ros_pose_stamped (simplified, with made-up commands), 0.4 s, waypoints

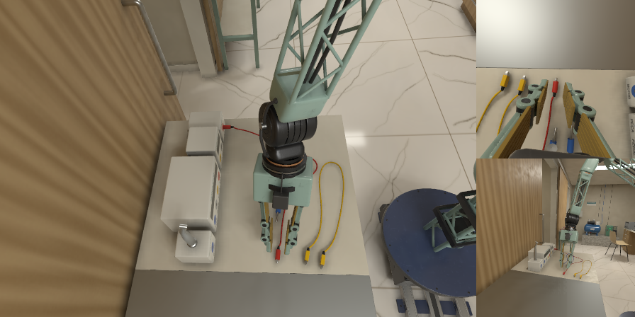R 762 85 68, 12 41 -90, 96 -29 0, 32. Base. Camera 806 285 818, 3 -53 -85, -99 13 -11
pose: {position: {x: 0.7625, y: 0.0852, z: 0.0677}, orientation: {x: -0.784, y: -0.581, z: -0.176, w: 0.132}}
gripper: {position: 0.0320}
base: {forward: 0.0000, left: 0.0000, turn_left: 0.000}

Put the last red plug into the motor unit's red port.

pose: {position: {x: 0.7637, y: 0.0872, z: 0.0258}, orientation: {x: -0.780, y: -0.585, z: -0.177, w: 0.133}}
base: {forward: 0.0001, left: 0.0000, turn_left: 0.000}
